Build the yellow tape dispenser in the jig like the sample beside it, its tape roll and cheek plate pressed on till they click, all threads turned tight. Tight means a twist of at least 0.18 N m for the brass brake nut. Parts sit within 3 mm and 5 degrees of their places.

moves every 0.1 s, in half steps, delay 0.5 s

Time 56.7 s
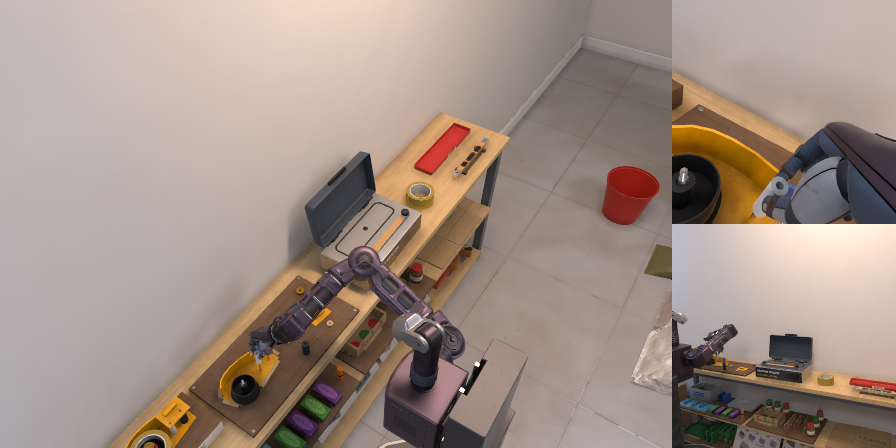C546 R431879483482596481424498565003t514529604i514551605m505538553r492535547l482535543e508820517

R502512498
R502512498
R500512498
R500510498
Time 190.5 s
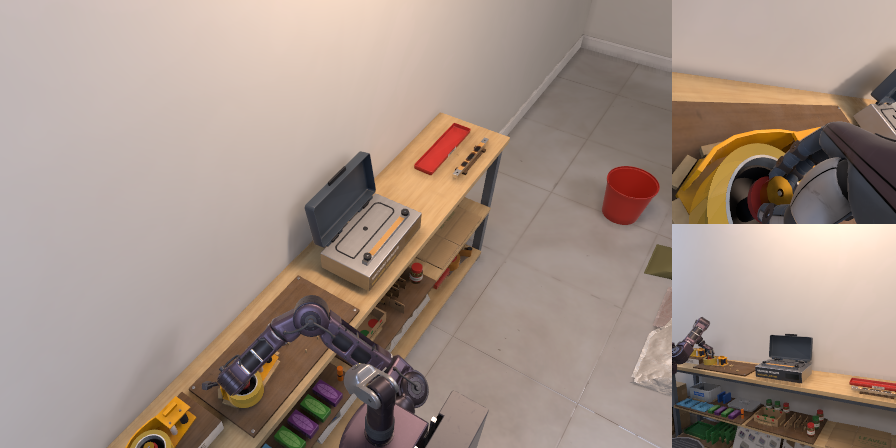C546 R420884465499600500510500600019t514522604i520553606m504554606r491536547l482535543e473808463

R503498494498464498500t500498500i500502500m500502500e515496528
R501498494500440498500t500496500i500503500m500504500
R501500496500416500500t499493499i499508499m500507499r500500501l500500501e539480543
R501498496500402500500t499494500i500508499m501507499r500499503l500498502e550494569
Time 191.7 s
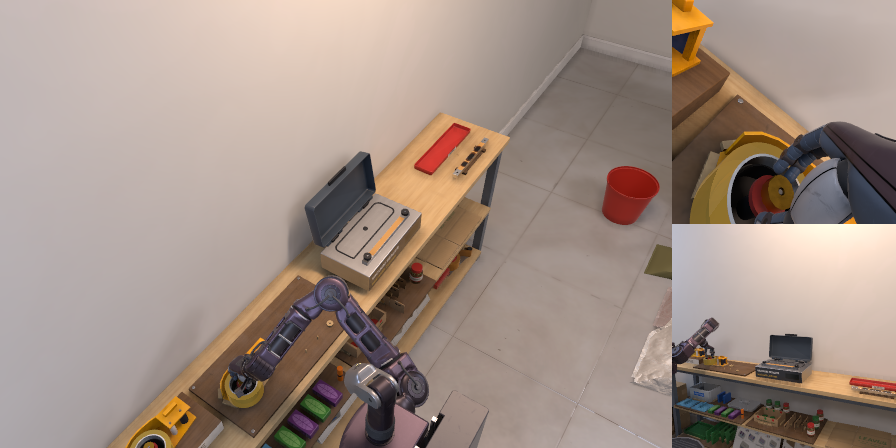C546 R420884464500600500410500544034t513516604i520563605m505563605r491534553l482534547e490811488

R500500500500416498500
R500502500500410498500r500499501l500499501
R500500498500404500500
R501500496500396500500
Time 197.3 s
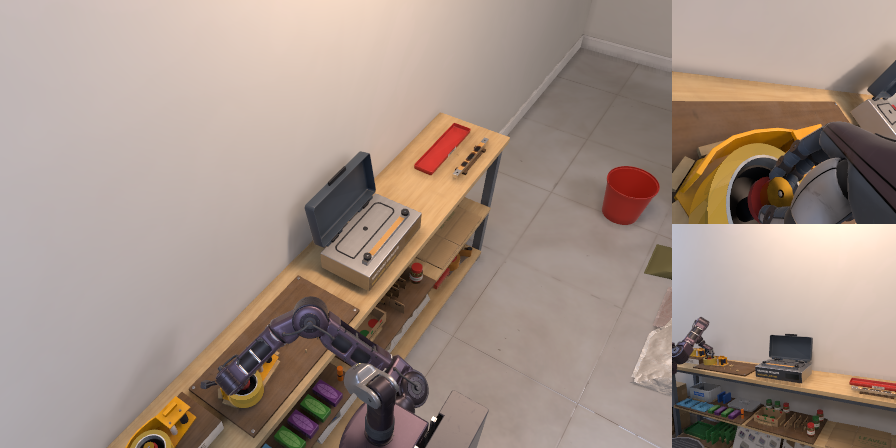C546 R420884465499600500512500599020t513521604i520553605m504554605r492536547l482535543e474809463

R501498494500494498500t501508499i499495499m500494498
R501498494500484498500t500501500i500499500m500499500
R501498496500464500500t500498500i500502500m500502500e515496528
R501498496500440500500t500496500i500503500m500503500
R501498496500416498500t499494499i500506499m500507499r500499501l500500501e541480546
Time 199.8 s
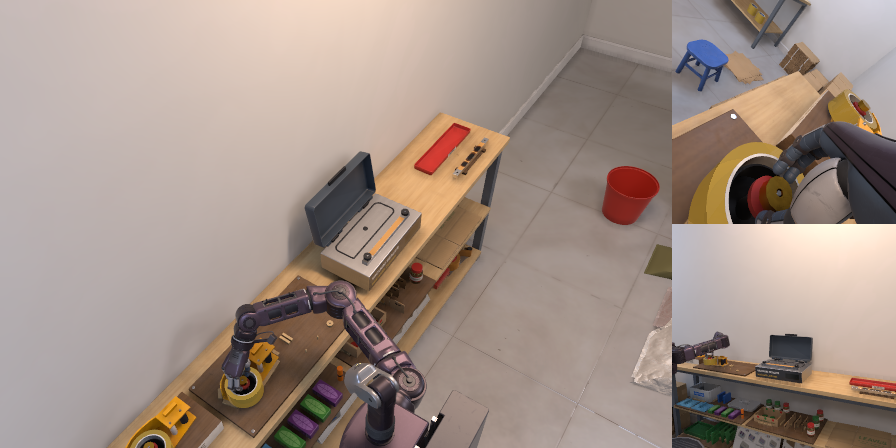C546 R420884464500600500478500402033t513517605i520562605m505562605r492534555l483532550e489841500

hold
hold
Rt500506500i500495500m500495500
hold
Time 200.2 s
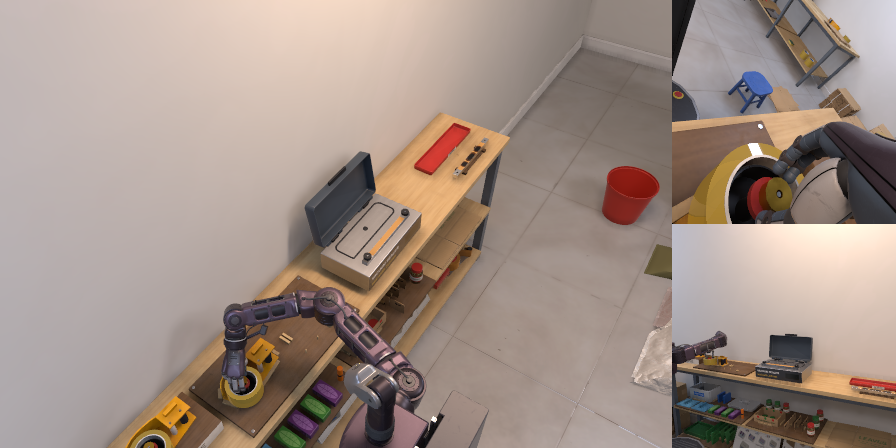C546 R420884464500600500493500400033t513517605i520562605m505562605r492534555l483532550e484841496

Ri500495500m500495500
Rt500500499i500495500m500495500
Ri500495500m500495500
Ri500495500m500495500
Rt500502500i500499500m500499500
Rt500509499i499498499m500498499r500500499
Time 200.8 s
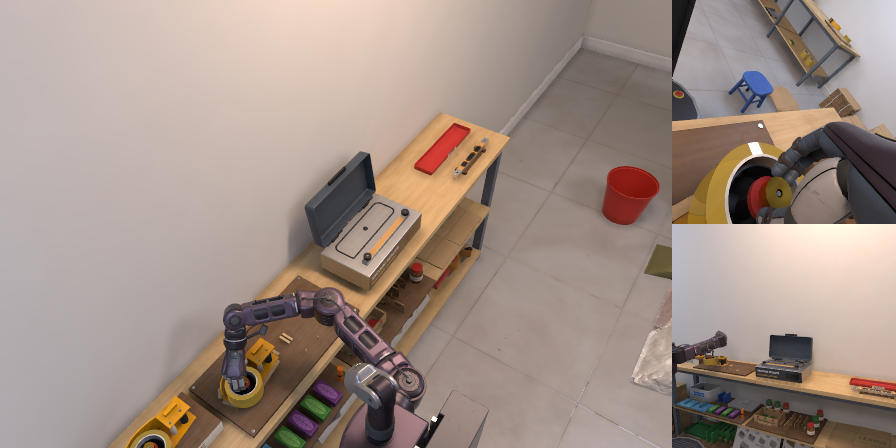C546 R420884465500600500493500400024t513520605i520557605m505557605r492534555l483532550e484840496

Rt501516497i499495498m500495497r500500497l500500498
Rt501518495i499493497m499493496
R500498498500506500500m499492497l501500498e506492503
R500498498500524500500i499491498m499491497r500500498l501500498e519488512
R500500498500546500500m500491497r500500498
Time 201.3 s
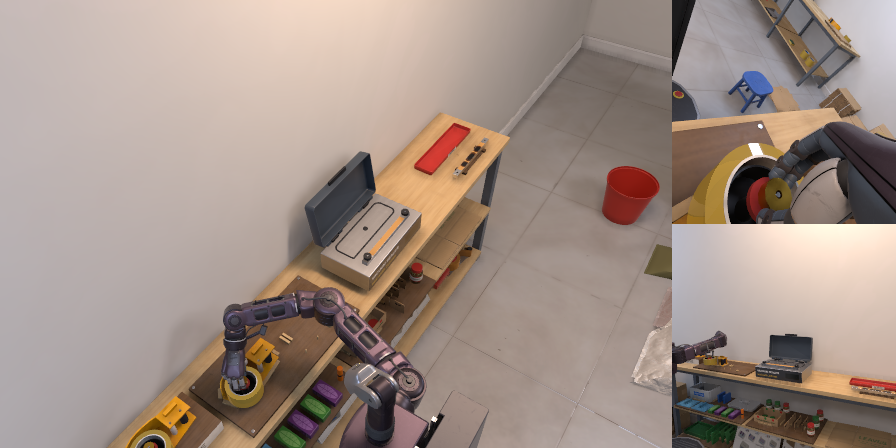C546 R420884464500600500493500400022t513519604i520554605m505554606r492534555l483532550e484840496

R502500498500568502500r500500498l500500498
R502500498502586502500e557460529
R500500498500596500500r499500498l500500498
R500500498500598500500e540420499
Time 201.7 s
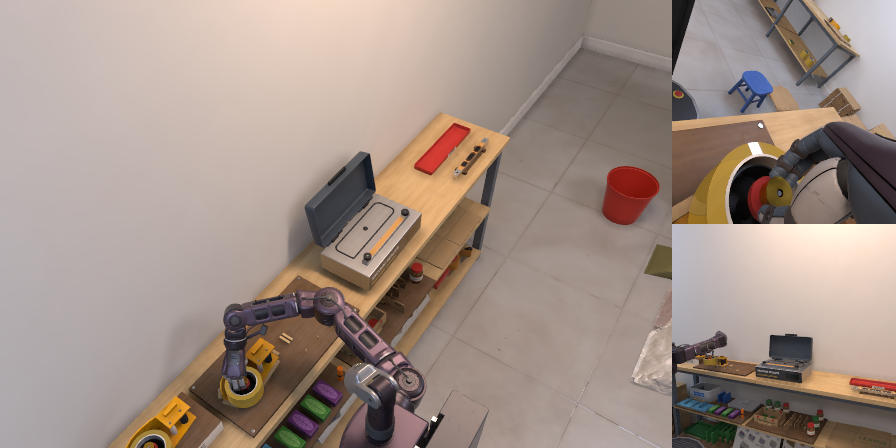C546 R420884465500600500490500401020t513522604i520553605m505554605r492534553l483532548e486839497

R500500498500590502500
R500500498500582502500t504516496r500501498l500501499e506390450
R502500498500576500500e491388428
R502500498500572500500e484416433
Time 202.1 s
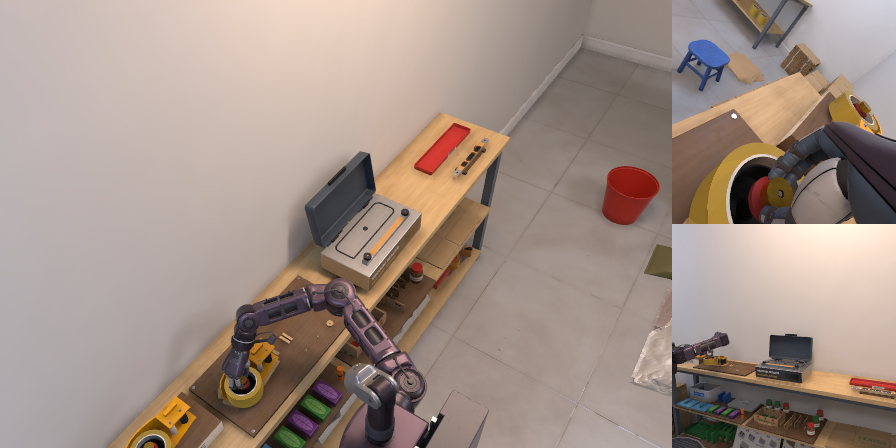C546 R420884464500600501435500424020t511521604i520552605m505554605r492533550l483532545e496832502

R502500498500568500500e486466466
R502500500500560500500e489502495
R500500500502548500500e489516505
R500500498502540500500e489520507
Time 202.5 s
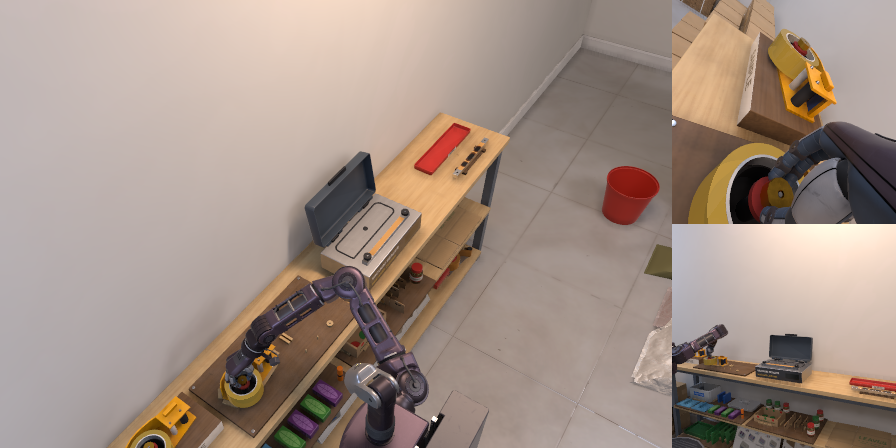C546 R420884464499600500406499467020t511521604i520552605m505554605r492534548l482533544e498811494

R500500498502536500500e487520506
R502500498500534500500e487520506
R502500496500534500500
R502500496500554500500
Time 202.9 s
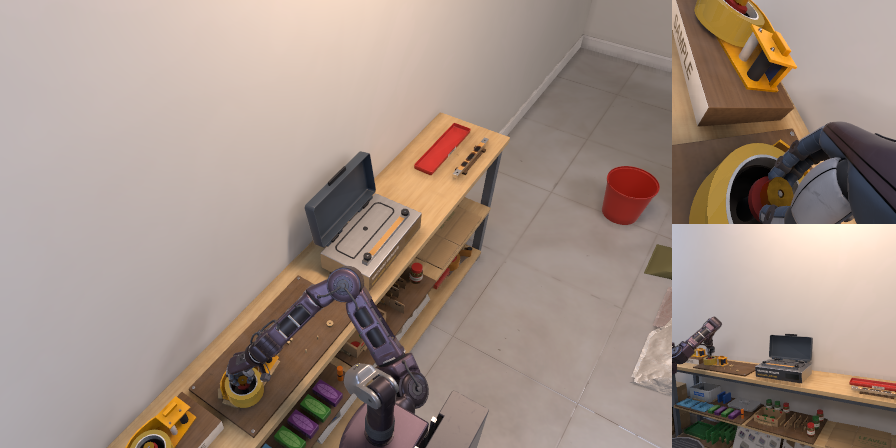C546 R420884465500600499401500510019t513522604i520553606m505555605r492534548l482533544e496808490

R501500496500580500500
R501500496500598498500e442490436
R502500496500602498500e439486422
R502500496502602498500e441484412
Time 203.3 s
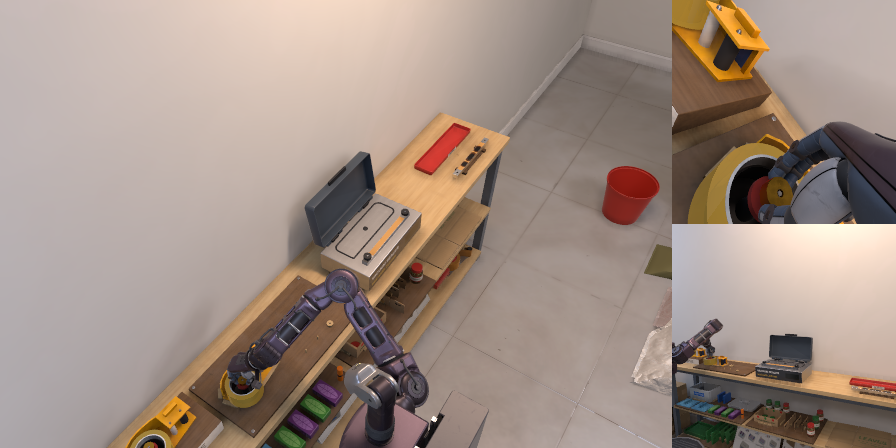C546 R420884465499600500407499538019t513522604i520553606m505555605r492534548l482533544e493812491

R502498496502602500500e445492412
R503498494502590500500e455502428
R503498494500570500500e467502439
R501498494500542500500
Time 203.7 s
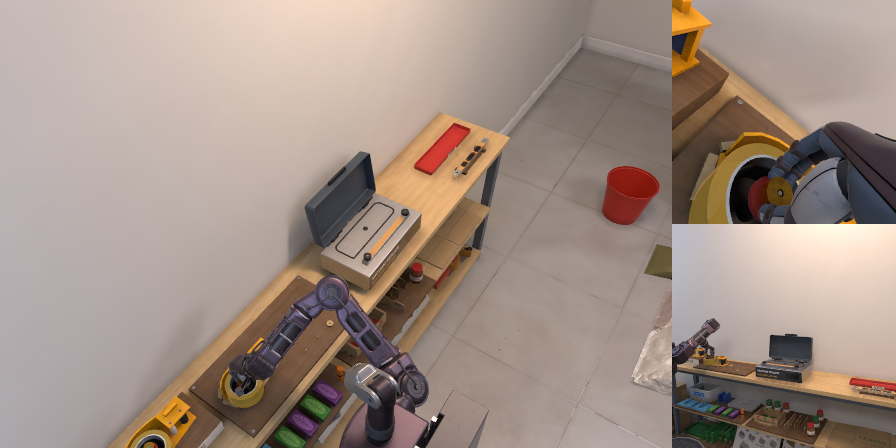C546 R420884465499600499439500579019t513522604i520553606m505555605r492534548l482533544e483809480

R501498494500518500500
hold
hold
hold
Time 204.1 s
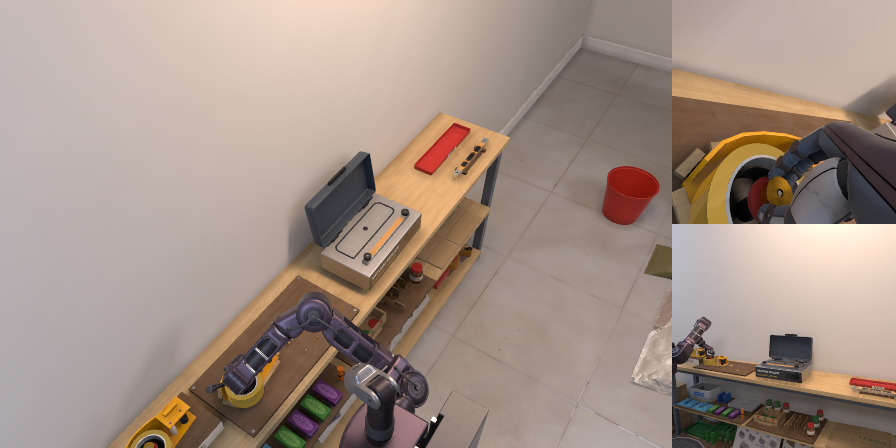C546 R420885465499600501501499600019t513522604i520553606m505555605r492534548l482533544e474809465

hold
Ri498490497r500501499l500501499
Rt501510498i499494498m500493498l500501500
R501498496498494500500t500502500i500499500m500498500r499500500l500500501
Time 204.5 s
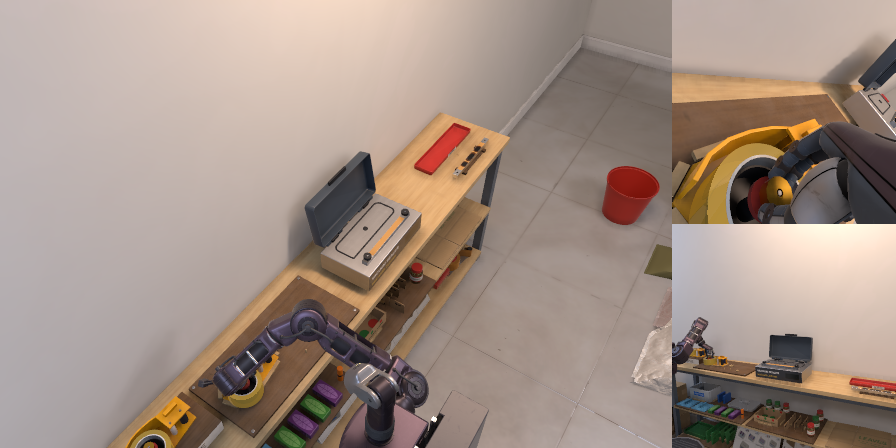C546 R420884465499600501514499599019t513522604i520553606m505555606r492534548l482533544e473809463

R501498496498482498500t500499500i500502500m500501500r500499501l500499501
R501500496500458498500t500497500i500503500m500503500e518496531
R501500496500436500500t500494499i500508499m500507499
R500500498500414500500t499493500i499509499m500507499r500499502l501499502
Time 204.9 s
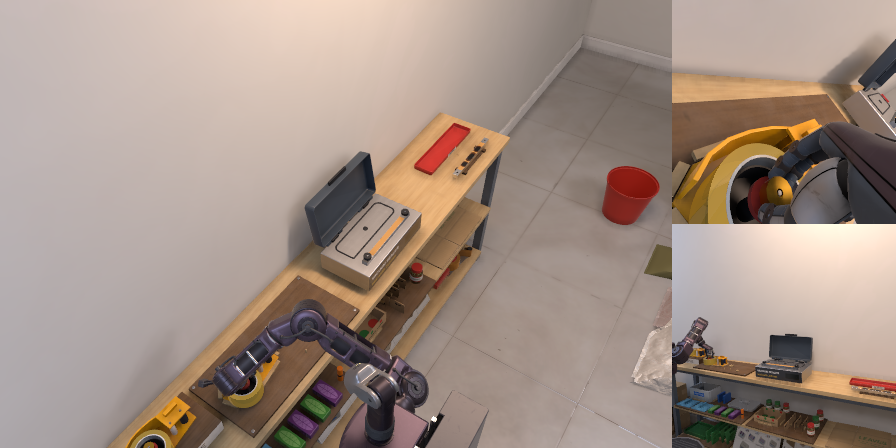C546 R420884465499600501514499599020t513522604i520553606m505555606r492535547l482534543e473809463

R502498498500400500500t499497500i499506499r500500505l501500504e553496575
R502498496500394500500t499500500i499502500m500501500r500500504e558518596
R502500498500392500500i500499500r500500503l500500503
R500500500500392500500r500500502
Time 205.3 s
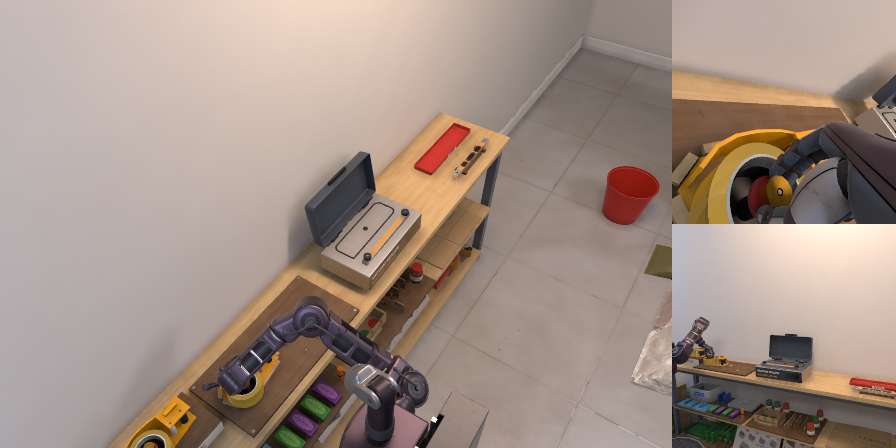C546 R420885465500600500487500599027t514519604i521558606m506559606r492534548l482533544e476808468

R500500500500394500500
R500500498500400498500r500500502l500500501e550524551
R500500498500404498500l500500501
R498498498500412500500e527546542
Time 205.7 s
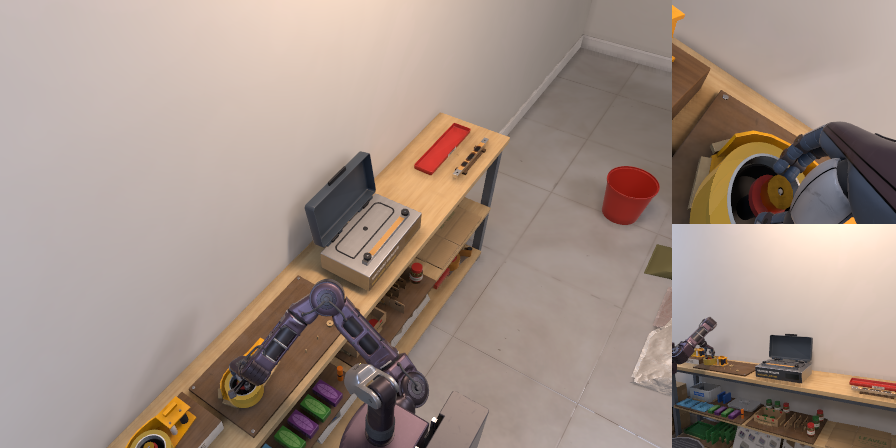C546 R420884464500600500418500557034t513516604i520563605m506563605r492533553l482533548e488810485

R498498498498414500500e518580551
R500500500500412500500
R500502500500408500500
R500500498500404500500
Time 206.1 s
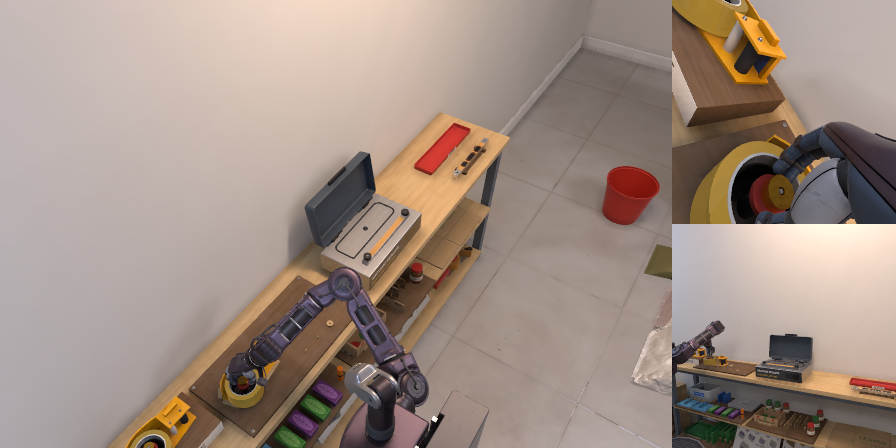C546 R420884464500600501400500491034t513516604i520563605m506562605r492533555l482533550e498815496

R501500496500396500500
R501500496500394500500
R501500496500410500500e440516462
R501498496500430500500e451488461
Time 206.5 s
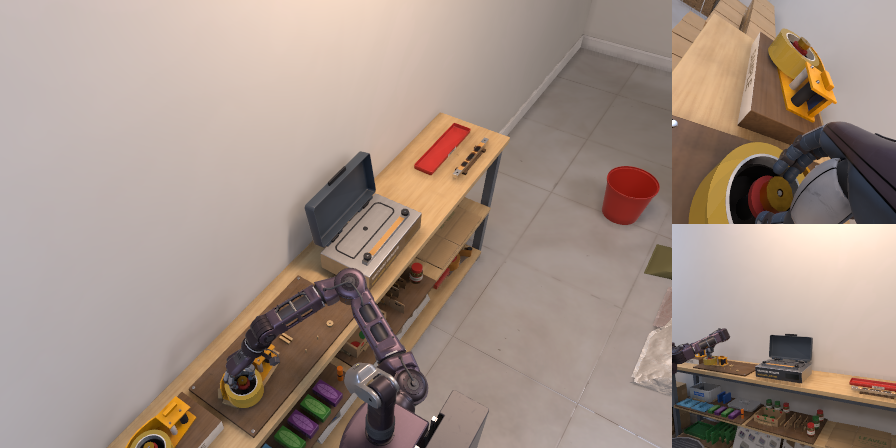C546 R420884465500600500424500435034t512516604i520563605m506562605r492533555l482533550e499831504

R502496498502460500500
R502498498
hold
hold
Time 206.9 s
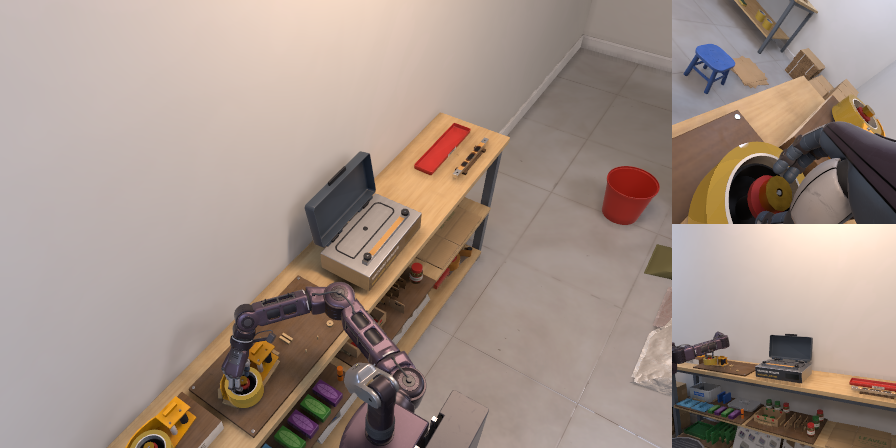C546 R420884464500600499481499402034t512516604i520563605m506562605r492533555l482533550e488842499

hold
hold
Rt500504500i500496500m500495500
hold
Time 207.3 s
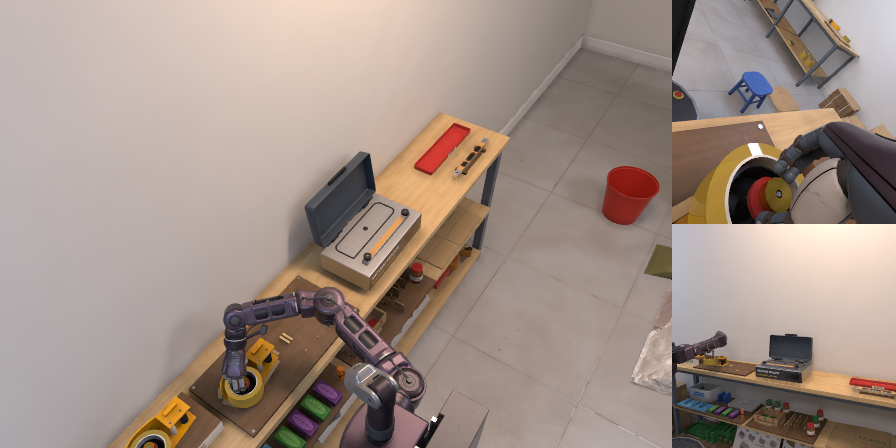C546 R420884465500600500493500400034t512516604i520563605m506562605r492533555l482533550e484840496

Rt500504500i500496500m500495500
Rt500503500i500496500m500495500
Rt500499500i500496500m500495500
Rt500498500i500496500m500495500
Ri500496500m500500499
Ri500496500m500500499
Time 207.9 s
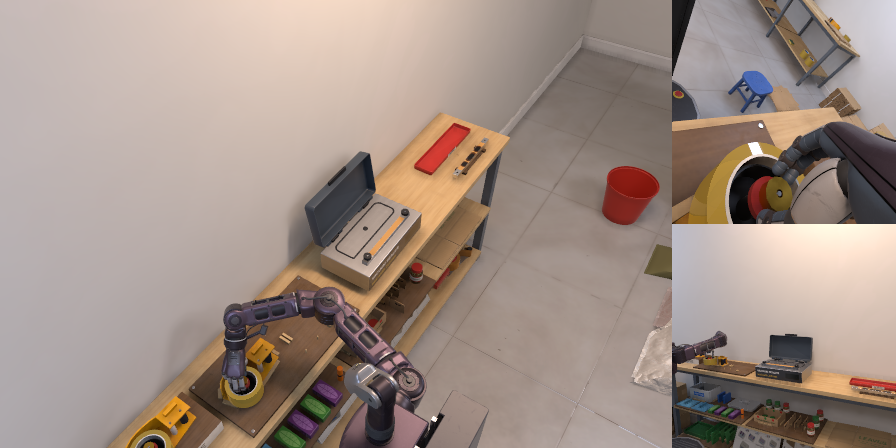C546 R420884465500600500493500400027t513519604i520559605m506558605r492533555l482533550e484840496

Ri500495500
Rt500505499i499499499m500496499
Rt501511498i499496498m499493498r500501498l500501498
Rt501510499i499497499m499494499r500500497l501500498
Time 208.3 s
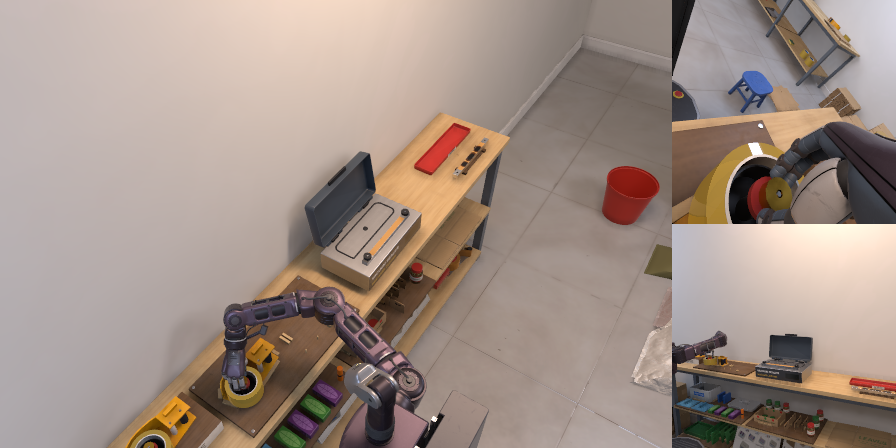C546 R420884464500600500493500400024t513518604i520554605m506555605r492533555l482533550e484840496

R500500498500504500500t501510498i499495498m500494498l501501498
R498500498500522500500m500494498r500500498l501501498
R498500498500542500500r500500498e532484520
R500500498502568502500t500510498i500496499r500500498l500500498
R500500498502588502500t500511498m500494498r500500498l500500498
R500502498500600502500t501512497i499495499m500493497r500500498e558444522
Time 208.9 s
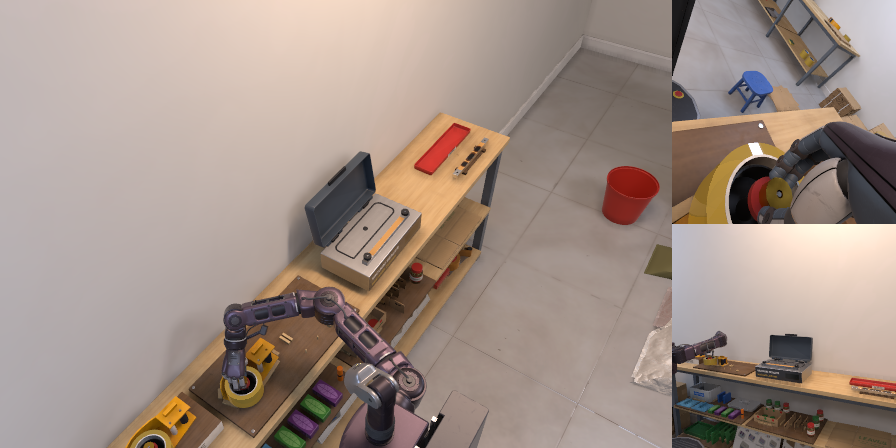C546 R420884464500600500492500400021t513520604i520553605m505554605r492534553l482533548e484840496

R500502498498602502500t502514497i499494499m499491497r500500498l500500498
R500500498498596502500t502514496i499494498m499491496r500501498e525400475
R501500496500582500500l500501498
R500500498500578500500l500501499
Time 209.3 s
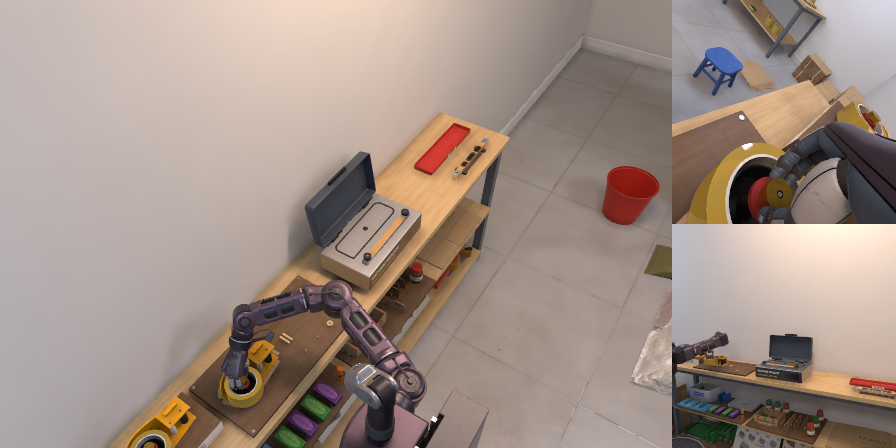C546 R420884465500600501443501418020t512521604i520553605m506554605r492534550l482534545e493835502

R502500498500572500500e480404419
R504500499500568500500t503514497r499501499e482452449
R502500498502570500500e485498488
R500500500502586500500e477532509
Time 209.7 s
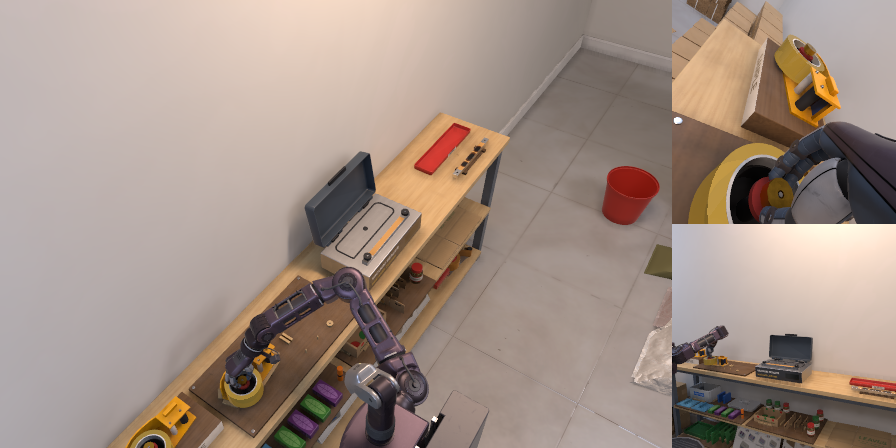C546 R420884464500600500405500468020t511521604i520552605m505554605r492535548l482534543e498817497

R500500498500600500500e460536499
R500500498500608502500
R501498496502608500500
R501498496502608500500e435492421
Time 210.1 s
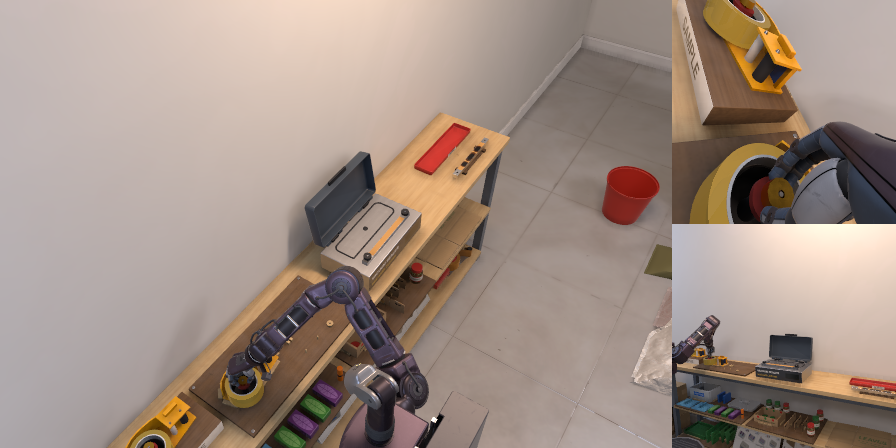C546 R420885464500600500402500517020t512522604i520553605m505555605r491535547l482535543e495805487

R501500496502604500500e442492418
R503498494502584500500e455492424
R503498494500562498500
R503498494500534498500e482500469
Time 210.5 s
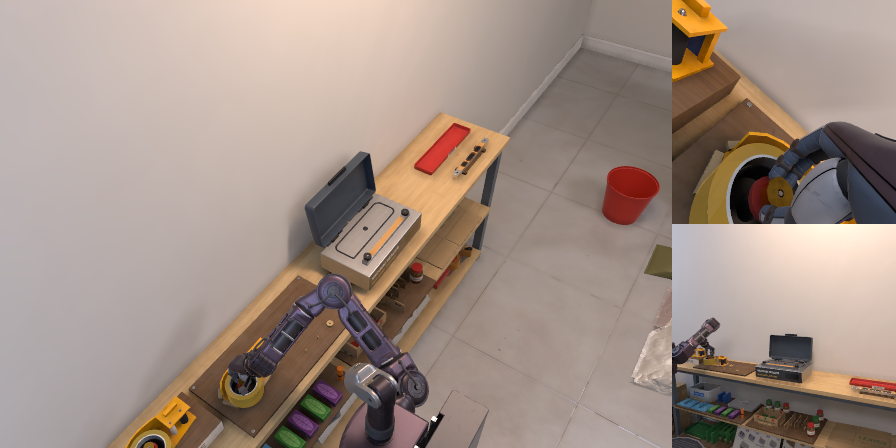C546 R420885465500600499440500580020t512522604i520553605m505555605r491535547l482535543e486809482

hold
hold
hold
hold
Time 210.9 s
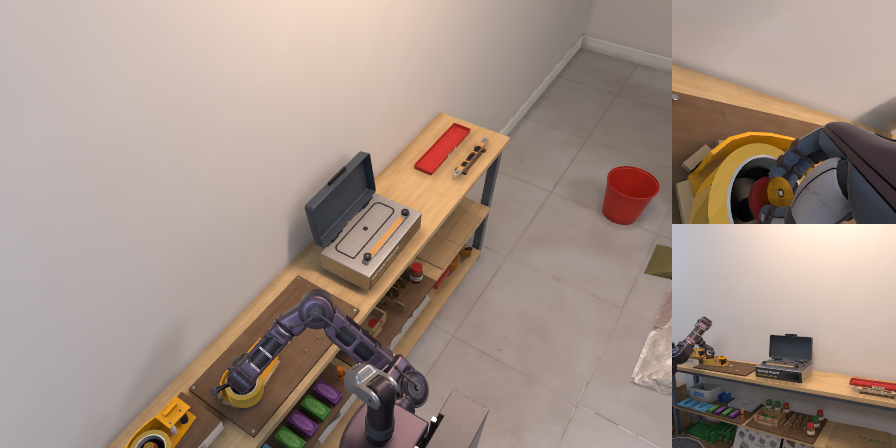C546 R420885465499600500489500599020t512522604i520553605m505555605r491535547l482535543e477808469

R501498494500494500500t502510498i499495499m500492497r500501500
R501498494500488500500t501503499i500498499m500497499r500501500
R501498494500470500500t500499500i500501500m500501500r500499500
R501498496500454498500t499497500i500503500m500503500r500499500
R501498496500450498500t499495500i500504500m500505500
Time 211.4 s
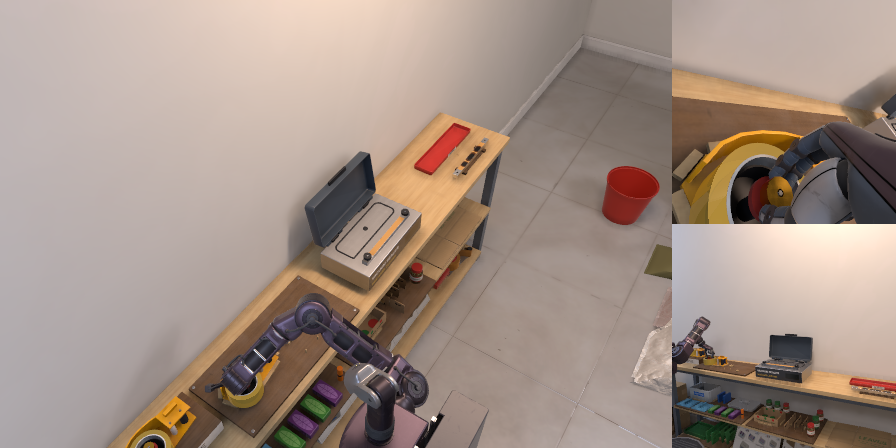C546 R420885465500600500492500600020t512522604i520553605m505555605r491535547l482535543e476808467

R501498496500458500500t499494500i499506500m500506500r500500503l500500502
R501498496500474500500t500497500r500499503l500499503
R500500498m500502500r500499506l501498505
R500500498t500501500l500499503
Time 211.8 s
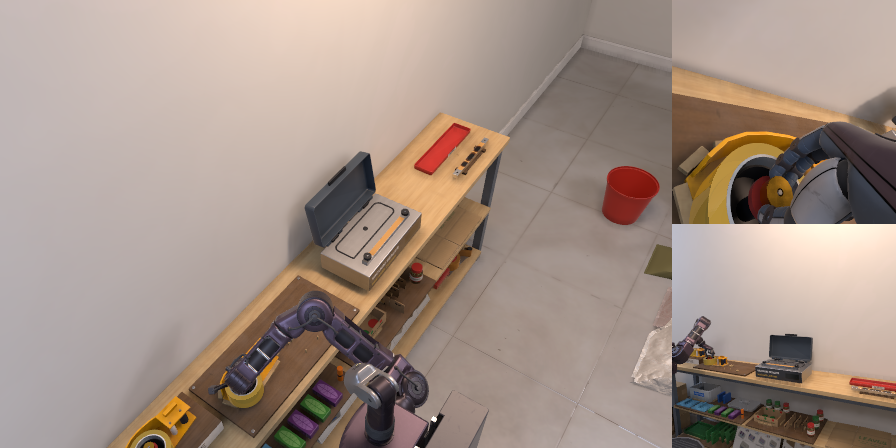C546 R420884465500600500469500595025t513520604i521556605m505557605r491535547l482535543e478807470

Rl500500503
Rr500500502l500500501
Rr500500502l500500501
Rl500500501
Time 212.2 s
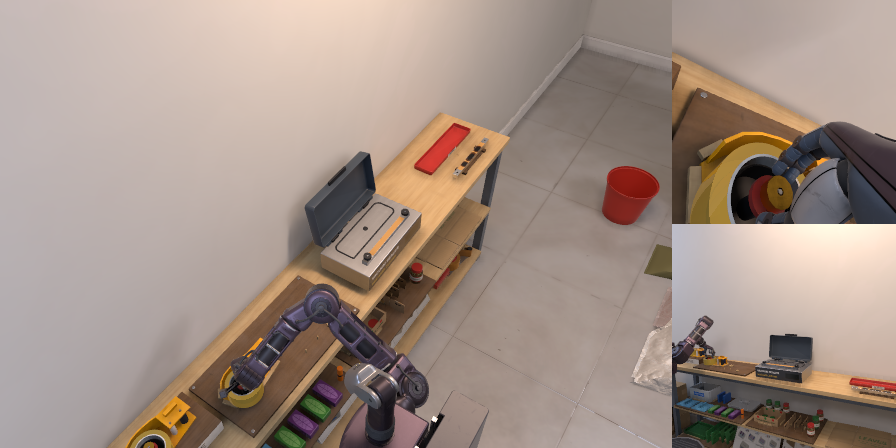C546 R420884464500600500454500589034t512516604i520561605m505562605r492534551l482534546e481806473

R500500498500486500500
R500500498500464500500e521514541
R500500498500438500500l501500501e535532573
R502500500500418500500
R502500500500404500500
R500498498500400500500
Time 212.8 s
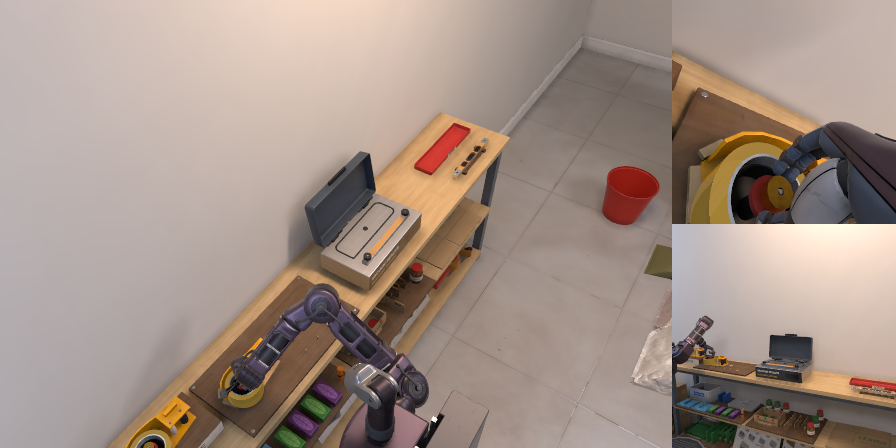C546 R420884464500600500452500587033t512516604i520562605m505562605r492534555l482533549e482806474

R500500498500402500500e550524551
R500500498500408500500
R500498498500414500500
R499498496500416500500e520574549
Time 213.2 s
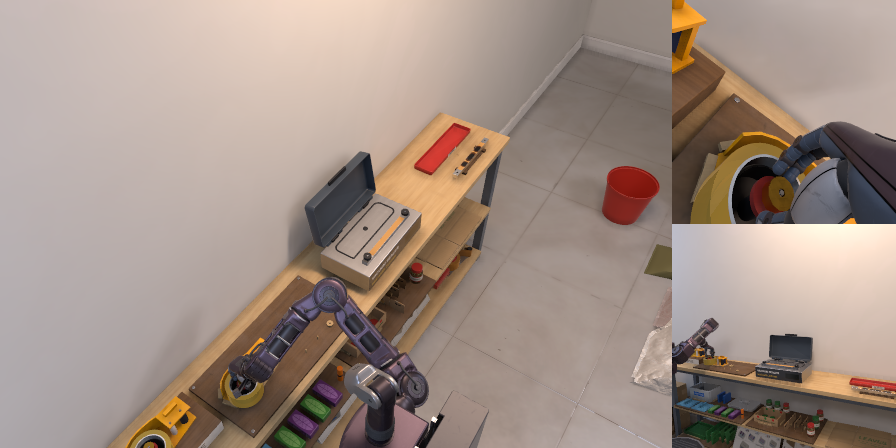C546 R420884464500600500419500558033t512516604i520562605m505562605r492534555l482533550e491812489

R498500498500414500500e508612551
R502502500500420500500
R502500500500430500500
R501498496502452500500
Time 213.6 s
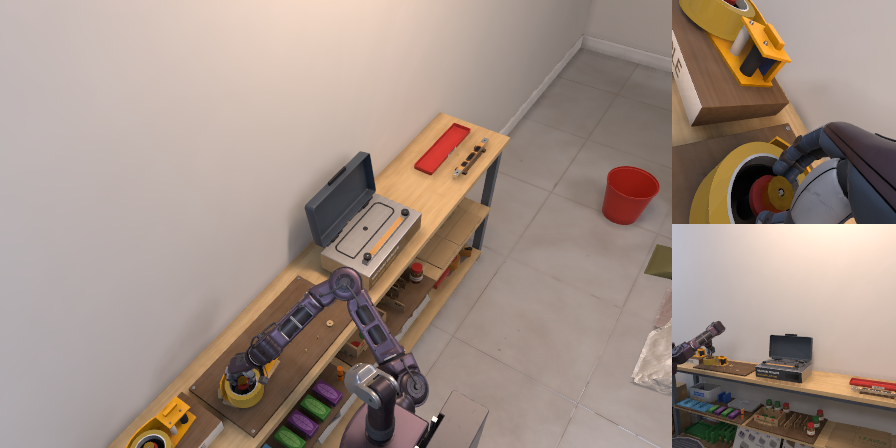C546 R420884464500600500401500488033t512516604i520562605m505562605r492534556l482533550e499817498

hold
hold
R500500498500500500500
hold
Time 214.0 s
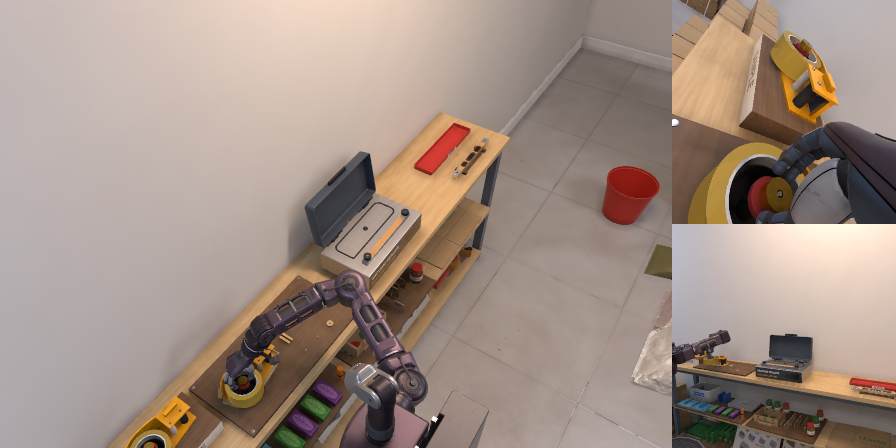C546 R420884465500600500418499442033t512516604i520562605m505562605r492534556l482533550e499835505

hold
hold
Rt500502500i500498500m500497500
Rt500504500i500496500m500495500
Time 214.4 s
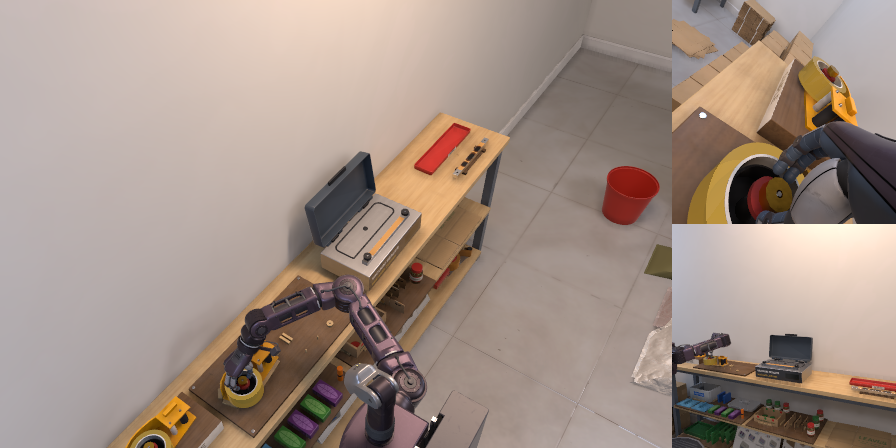C546 R420884464500600500428500431033t512516604i520562605m505562605r492534556l482533550e497837504

Ri500496500m500495500
Rt500504500i500496500m500495500
Rt500499500i500496500m500495500
Ri500496500m500495500
Ri500496500m500499500
Ri500495500
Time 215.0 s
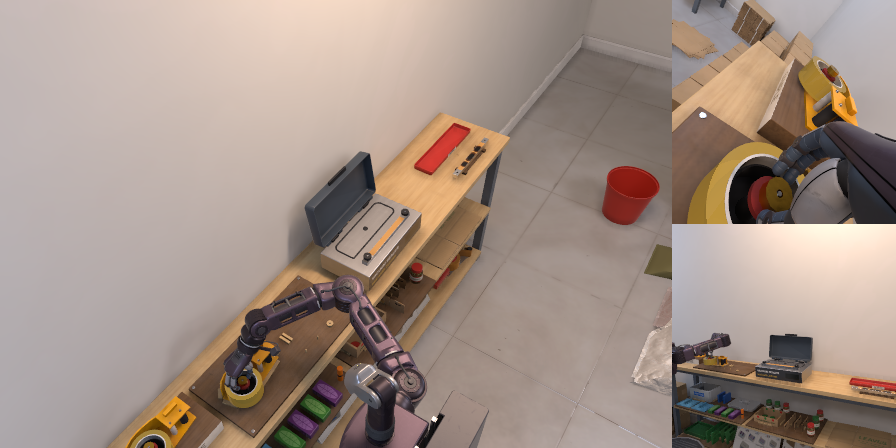C546 R420884464500600500428500431028t512519604i520559605m505559605r492534556l482533550e497837504

Ri500495500
Rt501508499i499497499m500495498
Rt501515497i499494498m500491497r500500497l500500498
Rt501516496i499494497
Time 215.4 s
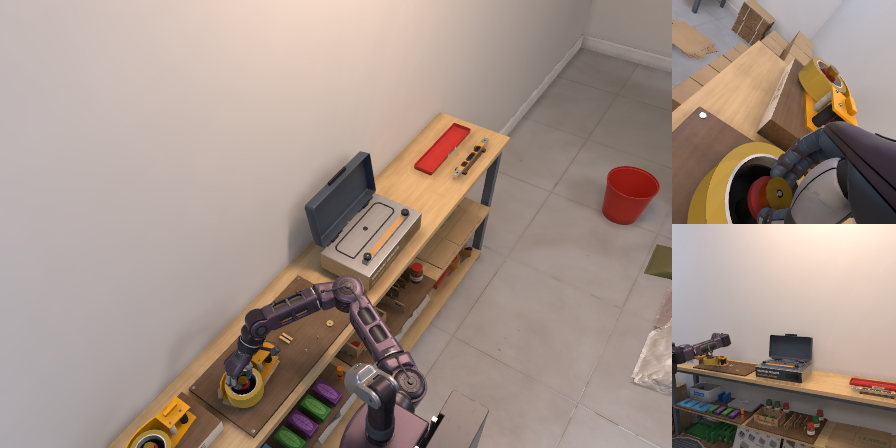C546 R420884464500600500428500431024t512518604i520555605m505555606r492534556l482533550e497837504

Rt501518495i499492497m499490496
R500498498500516500500t502520494i498490496m499488495r500500498l501500498
R500498498500536500500t502520494r500500498
R502500498500550500500t502522493i498489496m499487494r500500498l501500498
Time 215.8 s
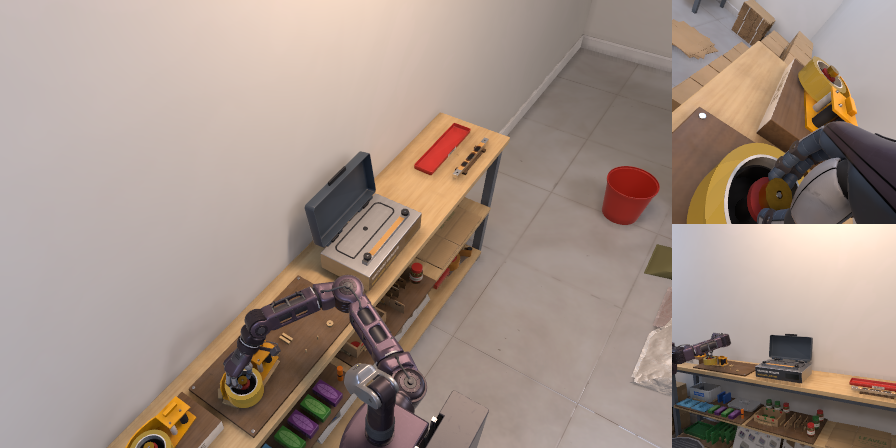C546 R420884464500600500428500431021t513520604i520553605m505554605r492534555l482533550e497837504

R502500498502554500500r500500498l500500498
R502500498500554500500t503524492i498488496m500485494r500500498
R502500498500556502500t504527490i498486495m500484493r500500498l500500498
R502500498500556502500t504530488i498485495m500482492r500501498
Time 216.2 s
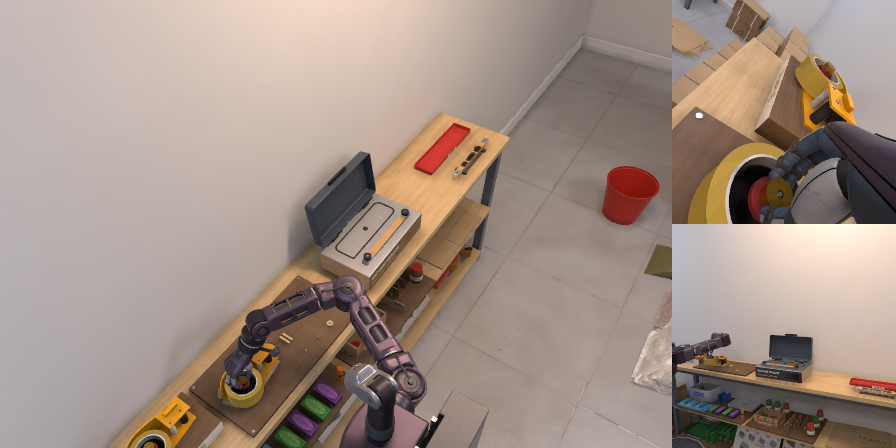C546 R420885464500600500418500443019t512521604i520552605m505554605r492534552l483533547e498835505

R502500498500556500500i498485494m499482491l500501498
R502500498500556498500
R502500498502554500500t506530488m496481491r500501499
R502498498502540500500
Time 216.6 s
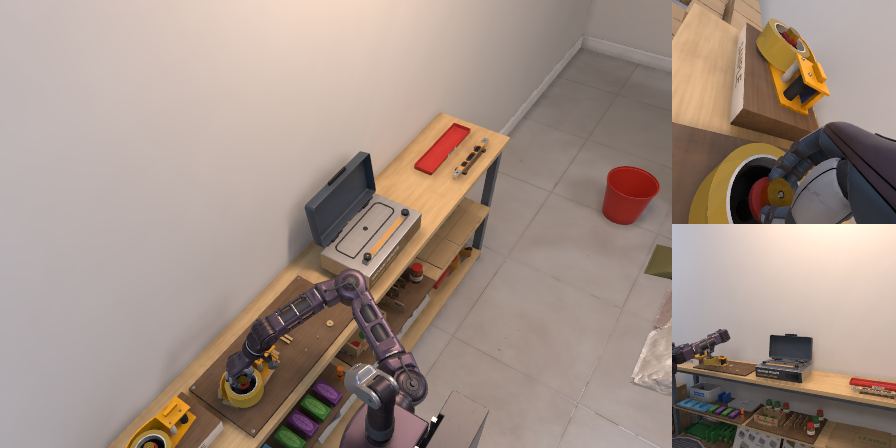C546 R420885464499600500404499473019t512522604i520552605m506554606r492534550l482533545e500827503

Rt509530488i496487495m498480490l500501500
R500498498500506500500t507528488m503484492r499501499
Rt507527489
Rt506529488i496484494m503484492
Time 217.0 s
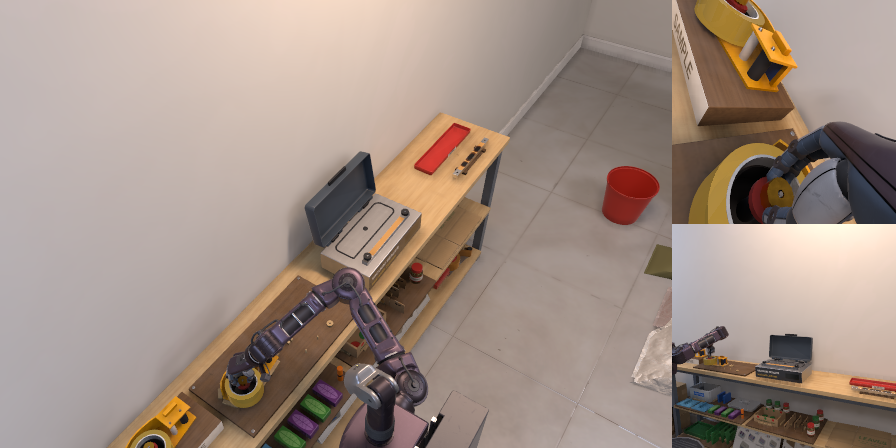C546 R420885464499600500401499515018t510522604i522550605m503555606r492535548l482534543e497823500

Ri496484493
hold
Rt505525490i495485494m502485492l500500499
R502500496500514500500t505520493i496488495m502488494
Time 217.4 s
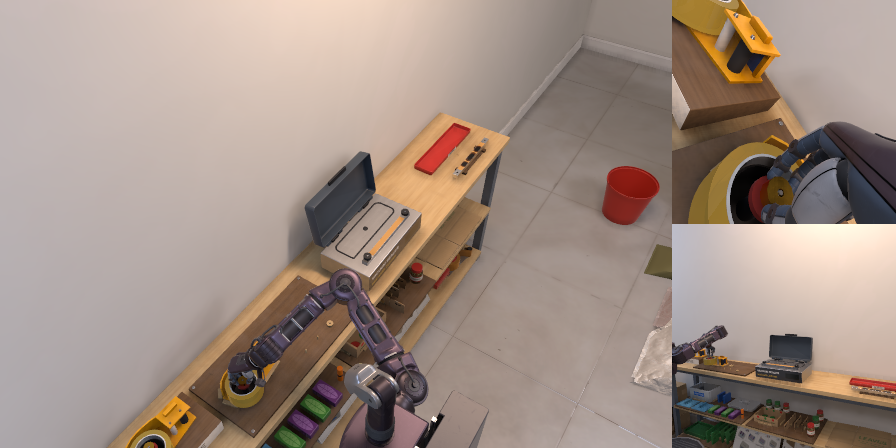C546 R420885465499600500402499520016t511523604i521552605m501552605r491536547l482535543e496822499

R502500496500530500500t505521492i496487495m502487493e486488486
R502500496500538500500t505524491i497485494m502485493
R501498496500538500500t506527489i496483493m502483491
R501498496500540498500t506528488m501482491
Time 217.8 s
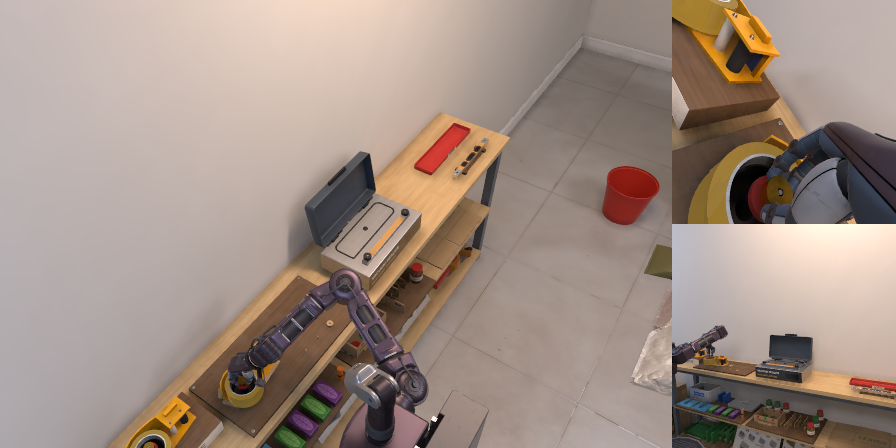C546 R420885465499600500402499521017t511523604i521552605m502552605r491536547l481535543e496822499

R501498496500538498500t507528488i495483493
R502498496502526500500t508528488
Rm505482491
R502498498500504500500
